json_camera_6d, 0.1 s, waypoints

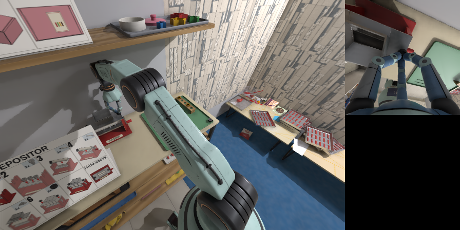R -326 -29 754, -2 71 70, 91 -28 30, 5, tips 0 -12 148, 8 6 148, -10 3 148. Base. Camera 1542, 0 -69 -73
{"arm": {"position": [-0.326, -0.029, 0.754], "rotation": [-0.413, -0.646, 0.642, 0.911, -0.281, 0.303], "gripper": 0.005, "thumb": [0.000, -0.012, 0.148], "index": [0.008, 0.006, 0.148], "middle": [-0.010, 0.003, 0.148]}, "base": [0.000, 0.000, 0.000]}

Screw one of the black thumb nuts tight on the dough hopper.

{"arm": {"position": [-0.326, -0.032, 0.751], "rotation": [-0.951, -0.229, 0.206, 0.307, -0.671, 0.675], "gripper": 0.004, "thumb": [0.000, -0.011, 0.148], "index": [0.008, 0.005, 0.147], "middle": [-0.009, 0.005, 0.147]}, "base": [0.000, 0.000, 0.000]}
